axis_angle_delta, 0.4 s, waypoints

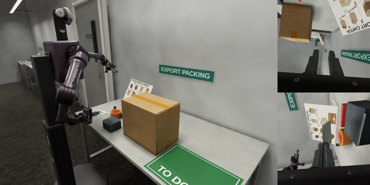R 176 -153 188, 96 22 -14, -13 -3 -99, 0. L 617 240 391, 10 -90 -42, 99 11 0, 20. Base. Camera -321 -1241 725, 61 73 -32, 76 -65 -3

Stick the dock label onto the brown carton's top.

right position: 3.8 -1.3 4.8; rotation: -0.43 0.06 0.90 6.6
left position: 0.0 0.1 0.0; rotation: -0.53 0.85 0.08 0.1
